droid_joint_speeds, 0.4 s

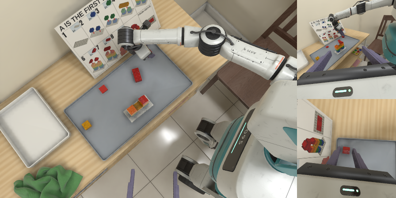R joints 80 7 -88 34 -111 100 141, 588 -235 43, -16 -36 -92, -91 41 0, 48. L joints -18 33 48 141 111 -90 145, 303 221 243, 41 -82 -41, -89 -46 2, 128. Torso joints 337. Camera 357 168 1029, 11 -20 -97, -86 -50 0

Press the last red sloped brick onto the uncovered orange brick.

[-0.05, -0.05, -0.01, -0.11, -0.01, -0.07, -0.04, 0.62, 0.00, 0.00, 0.00, 0.00, 0.00, 0.00, 0.00, 0.00, 0.000]
